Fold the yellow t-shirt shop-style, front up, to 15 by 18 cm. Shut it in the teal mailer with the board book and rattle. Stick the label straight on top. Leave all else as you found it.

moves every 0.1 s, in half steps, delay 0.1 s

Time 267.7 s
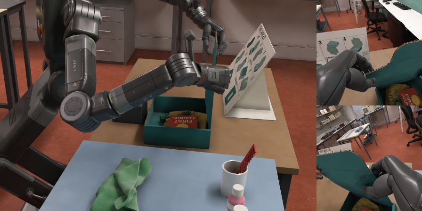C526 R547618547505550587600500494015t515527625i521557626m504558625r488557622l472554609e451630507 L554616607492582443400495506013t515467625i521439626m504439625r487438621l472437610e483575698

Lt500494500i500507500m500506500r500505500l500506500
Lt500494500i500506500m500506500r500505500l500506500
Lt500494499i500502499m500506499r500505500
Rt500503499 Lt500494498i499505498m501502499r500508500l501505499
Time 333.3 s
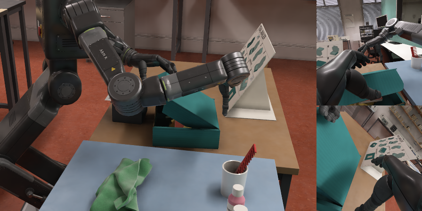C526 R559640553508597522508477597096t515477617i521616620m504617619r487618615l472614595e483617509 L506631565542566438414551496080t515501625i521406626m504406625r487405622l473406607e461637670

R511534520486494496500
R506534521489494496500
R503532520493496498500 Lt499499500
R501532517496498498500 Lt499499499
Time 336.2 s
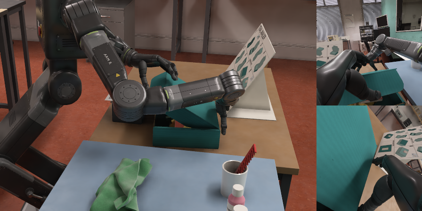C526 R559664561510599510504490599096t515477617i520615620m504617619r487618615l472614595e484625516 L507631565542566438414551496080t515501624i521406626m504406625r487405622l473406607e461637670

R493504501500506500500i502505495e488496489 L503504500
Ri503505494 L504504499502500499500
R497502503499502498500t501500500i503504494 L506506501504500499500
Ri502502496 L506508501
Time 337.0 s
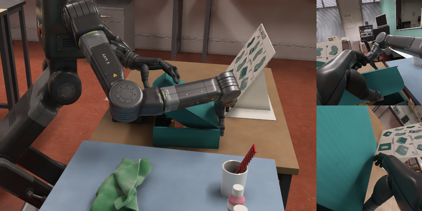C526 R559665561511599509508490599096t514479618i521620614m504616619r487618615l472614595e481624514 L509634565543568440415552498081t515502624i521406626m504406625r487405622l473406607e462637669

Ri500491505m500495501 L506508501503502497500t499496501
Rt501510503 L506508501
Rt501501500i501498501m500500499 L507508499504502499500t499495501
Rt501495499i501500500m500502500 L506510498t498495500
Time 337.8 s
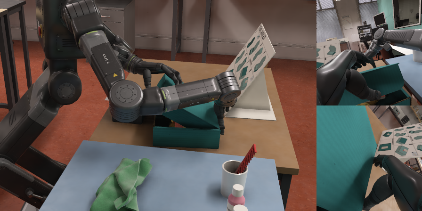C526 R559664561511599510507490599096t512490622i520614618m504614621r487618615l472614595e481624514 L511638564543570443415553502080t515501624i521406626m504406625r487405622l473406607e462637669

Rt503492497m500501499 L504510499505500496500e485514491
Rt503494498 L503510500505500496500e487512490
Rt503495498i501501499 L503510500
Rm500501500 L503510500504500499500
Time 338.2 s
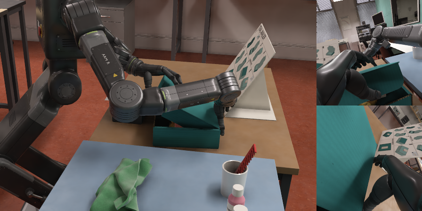C526 R559664561511599510507489599096t513483619i520615618m504615619r487618615l472614595e481624514 L511640564543572445416554505080t515501624i521406626m504406625r487405622l473406607e460638668

Rt502497499 L503510500506500498500t498495501
Rt502497499 L502508499505500496500
L500510500505500496500
Ri501501500 L500510500
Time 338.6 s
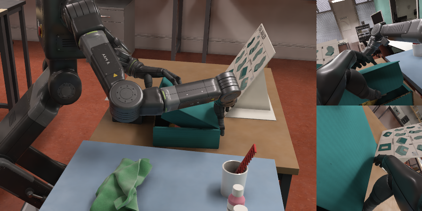C526 R559665561511599510507489599096t513481619i520615618m504616619r487618615l472614595e481624514 L511643563543573447416554507080t515501625i521406626m504406625r487405622l473406607e460638668

L501510502503500497500
L500508500503500497500t498496500e505496496
Rt502498499 L500506500e510490497
L501502502e512488498
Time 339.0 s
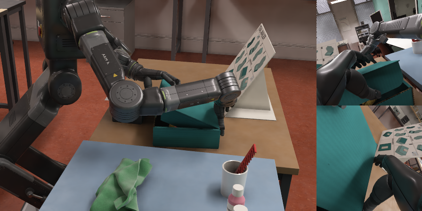C526 R559665561511599510507489599096t513480618i520616618m504616619r487618615l472614595e481624514 L511645563544574449417555508079t515500625i521406626m504406625r487405622l473406607e460638668

L501500502502500499500t499496500
hold
Lt499497500
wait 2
L503500503
L504500502500498500500
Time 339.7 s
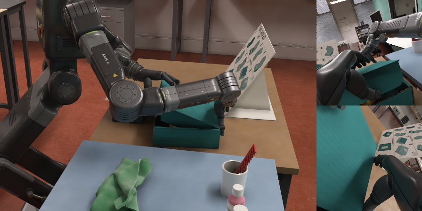C526 R559665561511599510507489599096t513480618i520616618m504616619r487618615l472614595e481624514 L511645563544575450417555509079t515500624i521406626m504406625r487405622l473406607e462637668

L504502502
L503502500501498502500
L503502500e508492494
L506502501503498500500t498497501e513484494
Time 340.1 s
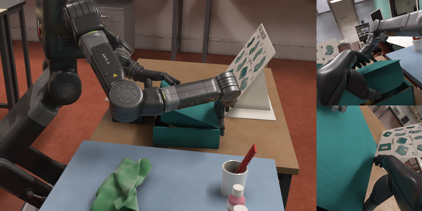C526 R559665561511599510507489599096t513480618i520616618m504616619r487618615l472614595e481624514 L512646563543576451416554508080t515501624i521406626m504406625r487405622l473406607e462637668

L506504501504498502500e516482495
L503504500e515482496
L501506502503500503500t498495500e515484496
L501504502503498503500e515484496
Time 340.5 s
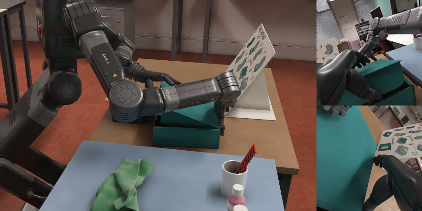C526 R559664561511599510507489599096t513480618i520616618m504616619r487618615l472614595e481624514 L512647563543577453415552509081t515502625i521406626m504406625r487405622l473406607e465634667

L504504502503498503500e515482493
L503504500503498503500e513482494
L503504500e513482494
L501504502504498502500t497495501e513482494
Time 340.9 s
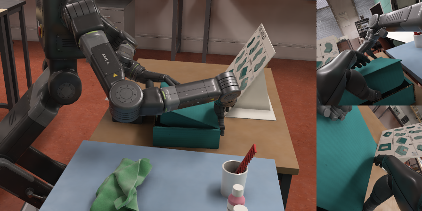C526 R559664561511599510507489599096t513480618i520616618m504616619r487618615l472614595e481624514 L513648563541579455413549508080t515501624i521406626m504406625r487405622l473406607e467630667

L501502502e508488494
Le505492496
Le512486498
Le520472499
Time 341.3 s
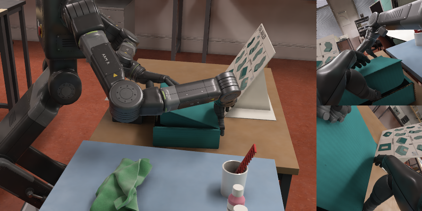C526 R559665561511599510508489599096t513480618i520616618m504616619r487618615l472614595e481624514 L513649563540580456413548509080t515501625i521406626m504406625r487405622l473406607e469628666

Le524464498
L501500502500500500500t498496500
L503502503501500504500e509484495
L503502500502500506500e508484494
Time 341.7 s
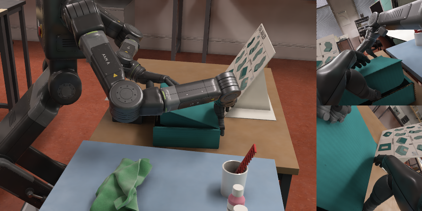C526 R559665561511599510508489599096t513480618i520616618m504616619r487618615l472614595e481624514 L513649563540581456413548509079t515500625i521406626m504406625r487405622l473406607e473623666

L503500500502500506500e511480491
Le508486494
L503500503501500502500
Lt499496500
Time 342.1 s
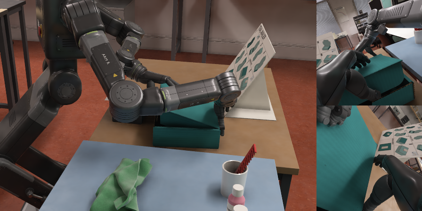C526 R559665561511599510508489599096t513480618i520616618m504616619r487618615l472614595e481624514 L513650563537583457411544509079t514500624i521406626m504406625r487405622l473406607e475620666

hold
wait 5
L501500502500500500500
Le493512498
L501500502500502503500t498496501e489518499
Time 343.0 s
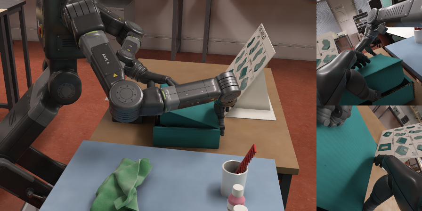C526 R559665561511599510508489599096t513480618i520616618m504616619r487618615l472614595e481624514 L513650563536583457410543509080t515501624i521406626m504406625r487405622l473406607e475619666

L501500502500504503500e488518502
L501500502500504503500t499495501e491516502
L501500502500504503500e490516500
L501500502498504504500e490514500
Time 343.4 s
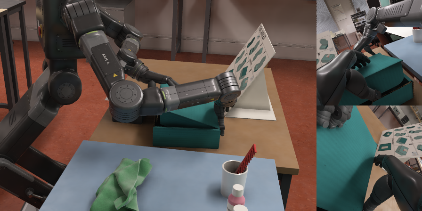C526 R559665561511599510508489599096t513480618i520616618m504616619r487618615l472614595e481624514 L513650563533584457410541512079t515500625i521406626m504406625r487405621l473406607e473623666

L502500499498504504500e492512499
L502502499499504506500e492514499
L500502500499506506500e492514499
L500502500499506506500e490514500
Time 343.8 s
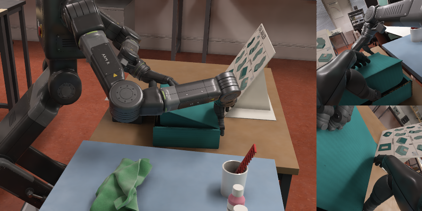C526 R559665561511599510508489599096t513479618i520616618m504616619r487618615l472614595e481624514 L513650562529585455409538514080t515501625i521406626m504405625r487404621l473406607e471626667

L502502499499504506500
L502504499499504506500r500502501e491512495
L502502499499506506500t499495500e489514496
L500504500501506507500m499502500
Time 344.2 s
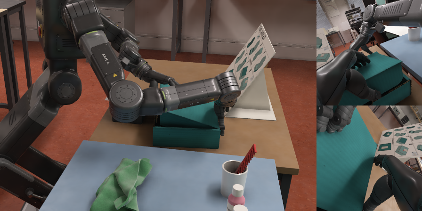C526 R559665561511599510507489599096t513479618i520616618m504616619r487618615l472614595e481624514 L513650562525585454408536516081t515501624i521406626m504405625r487404621l473406607e469628667

L500504500501504507500r500503501e491510495
L500502500501504507500
L499502498501504507500
L499502498501504507500t500494501r500504500
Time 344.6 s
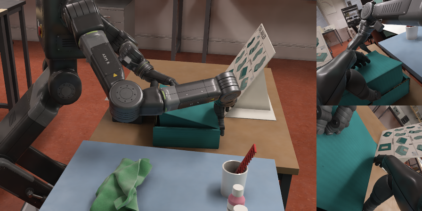C526 R559664561511599510507489599096t513479618i520616618m504616619r487618615l472614595e481624514 L513651562521587454407532519081t515502624i521406626m503405625r487404622l473406607e468630667

L499502498499504506500t500493501
L499502498499504506500r501504500
L499502498499504506500m501502501
Lt500492501
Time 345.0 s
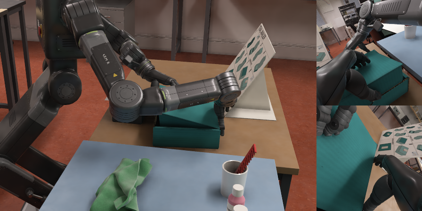C526 R559665561511599510507489599096t513479618i520616618m504616619r487618615l472614595e481624514 L513651562518587454407530521082t515502624i521406626m503405625r487404621l473406607e468630667

Lr500504501
Lt500492501r500505501
Lm500503500
Lt500491501
hold
Lm500503500
hold
Lr500506501
Lm500504500
L500502500499502506500t500490501m500504499
L498502501501504507500
L497502503502504509500
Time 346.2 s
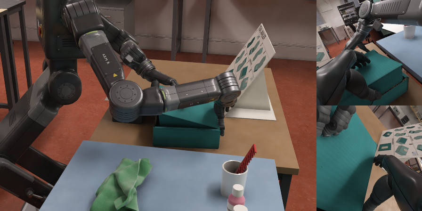C526 R559665561511599510507489599096t513479618i520616618m504616619r487618615l472614595e481624514 L513651562517587454407529522081t515502624i521406626m504406625r487405622l473406607e468629667

L497502503502504509500t500491501r500506500
L497500503500504510500
L497500503502506512500m500502501
L497502503502506512500m500502501
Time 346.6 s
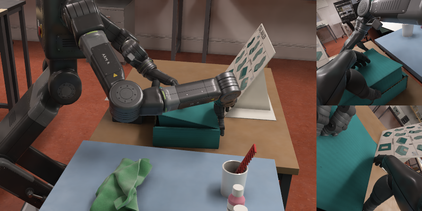C526 R559665561511599510507489599096t513479618i520616618m504616619r487618615l472614595e481624514 L513651562511588455406524525078t516500625i521406626m504407625r487404621l473406607e470628668

L496502501503504510500m500501501r500507501
L494502502503504510500t499494500
L496502501502504512500r500507501
L497504503502504512500t499496500m500501500
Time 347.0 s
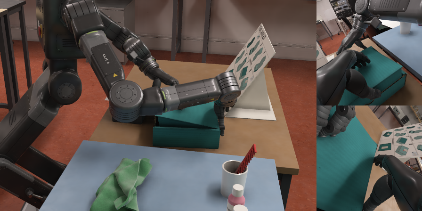C526 R559665561511599510507489599096t513479618i520616618m504616619r487618615l472614595e481624514 L512651562505590456406519528076t516498625i521406626m504406626r488404621l473406607e471626668

L497504503502504512500t499497500
L497504503503504510500m500499500
L497502503503504510500t499498500r500508501
L496502501503504510500t499498500e513480497
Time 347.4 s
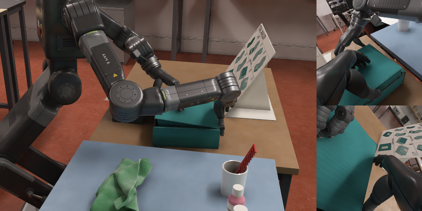C526 R559665561511599510507489599096t513479618i520616618m504616619r487618615l472614595e481624514 L512652563498591458406513531077t515498625i521406626m504407626r488405621l473406607e472625668

L497504503502504512500t499499500e517474499
L497506503502504512500
L500504503503504510500t500501500e512480496
Rt501499500 L498500501503504510500t500503500r499501500
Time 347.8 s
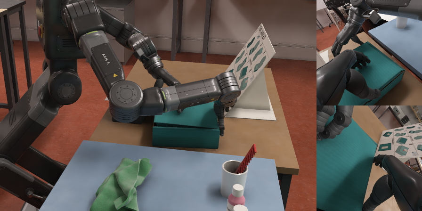C526 R558665561511599510507489599096t514479618i521616618m504616619r487618615l472614595e481624514 L512653563492591459406507533076t515497625i521406626m504406626r488410622l473406607e474621668

L498500501503502510500r499500500
L498504501502502509500r499499500
L498504501503502507500r499498500
L498502501502502509500r499498500
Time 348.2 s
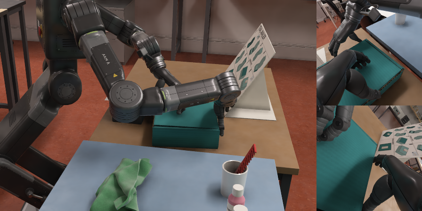C526 R558665561511599510507490599096t514478618i521616618m504616619r487618615l472614595e481624514 L512653563485591462406499535079t514500625i521406626m504406626r488410622l473406607e476619667

L498502501502502509500r499497500
L501504502503502507500r500497500
L501504502503502507500r500497500e505488491
L500506503502502506500r500496500
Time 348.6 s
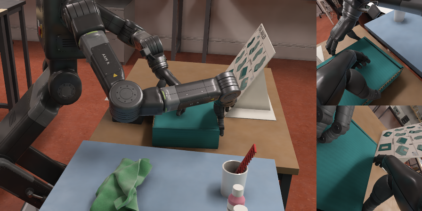C526 R558665561511599510507490599096t514478618i521616618m504616619r487618615l472614595e481624514 L512654563480591464407494536079t514500625i521406626m504406626r488409622l473406607e476617666

Lr499495500e505488496
Lr499495500
Lr498494500
hold
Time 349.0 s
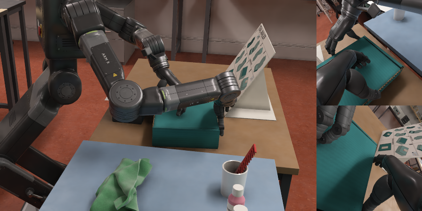C526 R558664561511599510507490599096t514478618i521616618m504616619r487618615l472614595e481624514 L512654563479591465407493537079t514500625i521406626m504406626r488408621l473406607e477615666

Lr498493500
hold
Lr498492500
hold
Lr497491500
hold
Lr497491500
Lr498490499
L501504502
L501498502
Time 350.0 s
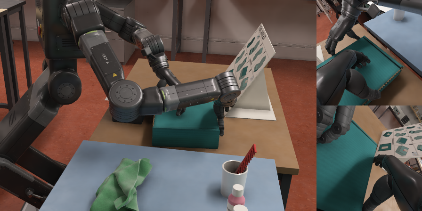C526 R558664561511599510507490599096t514478618i520616618m504616619r487618615l472614595e481624514 L511654563479591465407493537079t514500625i521406626m504406626r488406622l473406607e477615666

L503490503r498492499
L501482504r498496500
L499476506r500504501e510484502
L498476507499500498500r502507501e513476507
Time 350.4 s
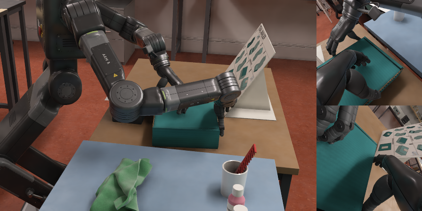C526 R559665561511599510507490599096t514478618i521617618m504616619r487618615l472614595e481624514 L512651564478591465407492537079t514500625i521406626m504406626r485397621l473406607e477614666

L496478508498500494500r502507500e512476511
L496478511497500493500e508480514
L494478515497500493500r500502500e507486518
L494480518499500493500
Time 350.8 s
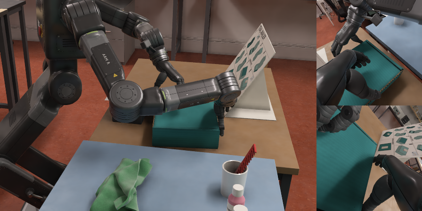C526 R559665561511599510507490599096t514478618i521617618m504616619r487618615l472614595e481624514 L512647565481591463407496537079t515500625i521406626m504406626r487405621l473406607e480610669

L494480521499500493500
L494480521498500491500
L492484522497500493500
L494486521498500494500
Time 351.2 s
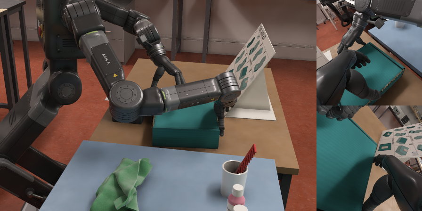C526 R559665561511599510507490599096t514478618i521617618m504616619r487618615l472614595e481624514 L511643570487592462407502537079t515500625i521406626m504406626r487405622l473406607e480609676

L494490518499500496500
L497492515499500496500
hold
L497496505
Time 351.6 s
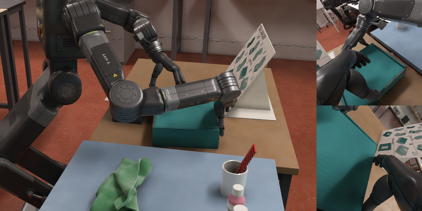C526 R559665561511599510507490599096t514478618i521617618m504616619r487618615l472614595e481624514 L510642572490592461407505537079t515500625i521406626m504406626r487405622l473406607e480609678

hold
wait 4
L496498498
hold
L496498501
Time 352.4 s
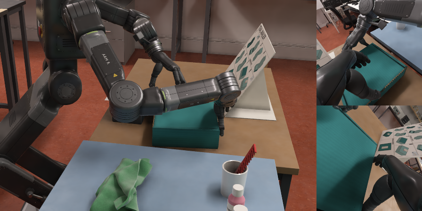C526 R559665561511599510507490599096t514478618i521617618m504616619r487618615l472614595e481624514 L510642572490592461407505537079t515500625i521406626m504406626r487405622l473406607e480609679

hold
hold
hold
R501490502t501509504i500498501m500494503r500492505l500493505
R506480501t501518506i500493503m500492504
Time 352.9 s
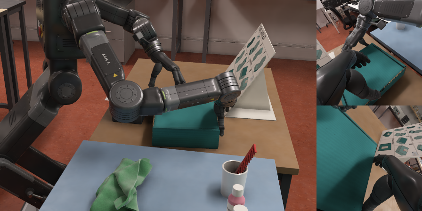C526 R559665561511599510507490599096t514478618i521616618m504616620r487617615l472614595e481624514 L510642572490592461407505537079t515500625i521406626m504406626r487405622l473406607e480609679

R506470501t501528506i500488504m500489503
R504464499501502502500t500526504i500488504m500492502
R502460499501504502500t500486496i500504499m500501501r500498501l500498502
R499470498t500482498i500503501m500498502r500493502l500494504
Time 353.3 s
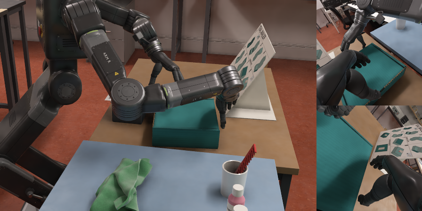C526 R560659561511599510508489599084t515506624i521604622m504605623r487610620l472607600e483623513 L510642572490592461407505537079t515500625i521406626m504406626r487405622l473406607e480609679

Rt500487500i500498503m500493502r500488501l501491506
R498496501t500504502i500491505m500490501r500489501l501491505
Rt500511502i500489503m500489500r500488500
Rt500509501i500490501m500488500r500488500l500493503
